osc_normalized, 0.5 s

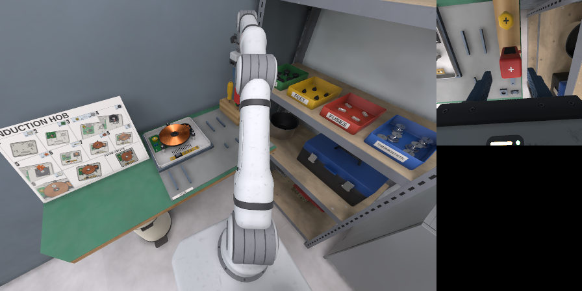R 663 -305 260, -1 0 -100, 13 -99 0, 60. Base. Camera -5 118 648, 60 -27 -75, -41 -91 0

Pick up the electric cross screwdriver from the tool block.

[0.010, -0.019, -0.296, 0.013, -0.005, 0.000, -0.08, 0.000, 0.000, 0.000]
